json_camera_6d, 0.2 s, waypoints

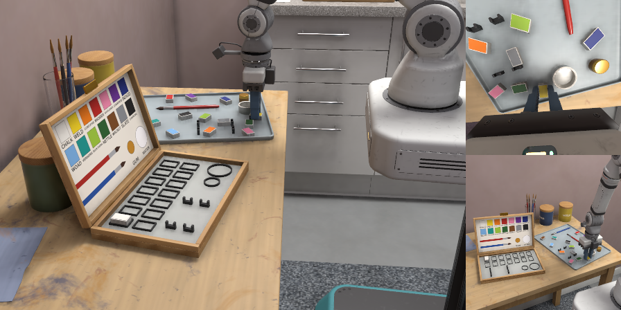R 55 -104 1372, 1 89 46, 15 -46 88, 18. Base. Camera 562, -1 -89 -46
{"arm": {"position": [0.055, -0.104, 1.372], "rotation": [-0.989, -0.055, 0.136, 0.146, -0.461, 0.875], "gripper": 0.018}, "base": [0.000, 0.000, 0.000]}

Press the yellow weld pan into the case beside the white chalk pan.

{"arm": {"position": [0.055, -0.112, 1.368], "rotation": [-0.989, -0.055, 0.136, 0.146, -0.461, 0.875], "gripper": 0.000}, "base": [0.000, 0.000, 0.000]}
